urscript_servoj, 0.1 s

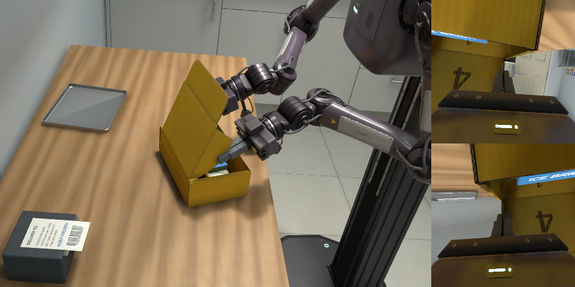R joints 16 31 -69 106 42 -36 27, 525 -25 128, 91 22 -36, -23 97 3, 2. L joints -14 11 -45 111 70 -20 -2, 460 169 125, 86 36 -36, -40 92 -4, 2. Torso joints 846. Base. Camera 630 1021 784, -14 -80 -58, -99 11 10
servoj([0.2842, 0.5337, -1.2118, 1.8456, 0.7405, -0.6245, 0.4775]) # right
rq_move(250) # right
servoj([-0.2472, 0.1888, -0.7813, 1.9413, 1.2221, -0.3474, -0.0370]) # left
rq_move(251) # left
set_torso([0.846])
set_base([0.000, 0.000, 0.0000])

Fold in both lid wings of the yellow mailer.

servoj([0.2486, 0.5310, -1.2582, 1.7483, 0.8230, -0.3832, 0.5019]) # right
rq_move(253) # right
servoj([-0.2600, 0.2201, -0.8188, 1.8324, 1.2165, -0.1550, 0.0884]) # left
rq_move(255) # left
set_base([0.000, 0.000, -0.0001])
